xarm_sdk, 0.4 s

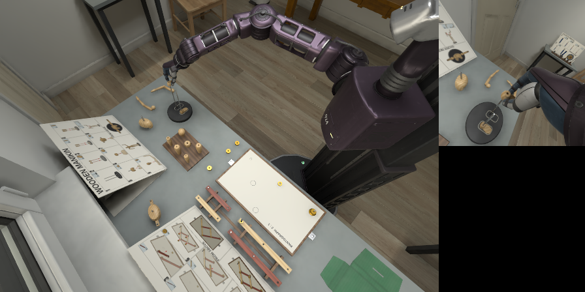R 680 -309 915, 16 19 -97, 75 -66 -1, 4, tips 13 28 105, 13 52 105, 5 37 54, -8 36 48, -18 34 44. Base. Camera 480 363 1606, 0 -46 -89, -100 3 -2
arm.set_servo_cartesian([680.1, -308.9, 915.4, -179.5, -14.6, 48.6])
arm.set_gripper_position(44)
arm.move_thumb(13.1, 27.9, 104.8)
arm.move_index(13.0, 52.4, 105.5)
arm.move_middle(5.4, 37.0, 54.3)
arm.move_ring(-8.4, 35.8, 48.0)
arm.move_little(-18.1, 34.2, 43.8)
base.move(0.0, 0.0, 0.0)

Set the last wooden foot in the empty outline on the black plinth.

arm.set_servo_cartesian([680.4, -309.7, 908.6, -179.5, -14.6, 48.6])
arm.set_gripper_position(0)
arm.move_thumb(14.2, 36.0, 102.7)
arm.move_index(13.8, 44.9, 103.1)
arm.move_middle(5.3, 37.0, 54.6)
arm.move_ring(-8.6, 35.6, 47.8)
arm.move_little(-17.8, 34.2, 43.8)
